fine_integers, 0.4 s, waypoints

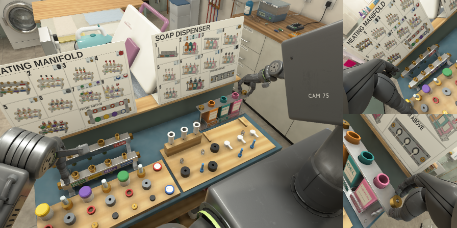R 614 -466 132, 8 3 -100, 94 34 9, 32, tips 13 17 105, 20 61 105, 5 62 105, -8 34 56, -18 32 50. L 400 346 333, 0 0 -100, -100 0 0, 81, tips 13 10 103, 18 -89 104, 3 -90 105, -11 -90 102, -24 -88 86. Base. Camera 17 250 794, 64 -33 -69, -45 -89 1
61442,-46588,13240,17678,25342,1078,3221,1275,1671,10467,1979,6121,10535,501,6184,10501,-815,3364,5557,-1798,3250,5027,40007,34626,33260,22213,-22210,-19,8060,1263,1036,10330,1774,-8904,10425,333,-8953,10525,-1054,-9012,10210,-2364,-8787,8574,0,0,0

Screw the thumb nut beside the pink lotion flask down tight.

61453,-46592,13179,17701,25342,1081,2196,1275,2271,10466,1979,5621,10535,501,5690,10501,-817,3367,5558,-1744,3235,4980,40050,34665,33229,22219,-22215,-30,8060,1262,1036,10330,1774,-8904,10425,333,-8953,10525,-1054,-9012,10210,-2365,-8787,8574,-5,-10,-5
